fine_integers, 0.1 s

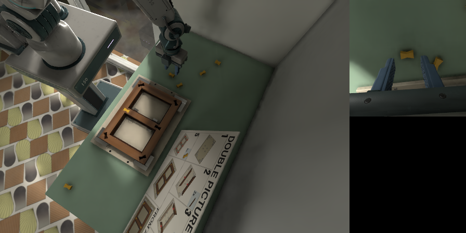R 455 134 892, 0 -1 -100, 99 -16 0, 40. Base. Camera 639 -255 1522, -14 30 -94, 92 40 -1
45473,13389,89220,23884,20341,-95,4006,0,0,0

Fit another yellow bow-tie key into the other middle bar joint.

45451,13346,88261,23868,20335,2,4006,5,-1,-2
